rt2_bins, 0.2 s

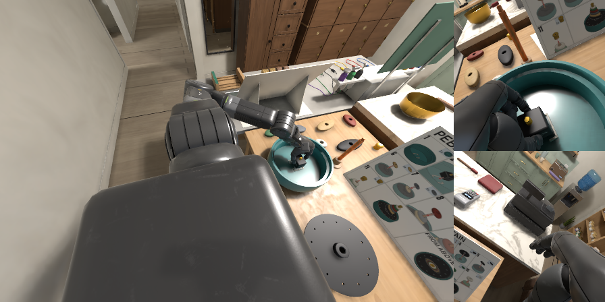R 584 -208 544, 0 0 -100, 100 0 0, 96, tips 15 -12 123, 21 106 124, 4 106 125, -13 107 122, -28 104 102. L 389 300 51, 1 -25 -97, -100 -2 -1, 18, tips 14 -24 124, 15 -70 125, 7 -45 62, -10 -42 56, -22 -42 51. Base. Head 75 56. Camera 11 70 605, 14 53 -83, 96 -26 0

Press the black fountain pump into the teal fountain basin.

0 128 128 128 128 128 128 0 128 128 128 128 128 128 128 128 128 128 128 128 128 128 128 127 127 118 128 128 128 248 128 128 128 128 128 128 128 128 128 128 128 128 128 128 128 128 128 128 128 128
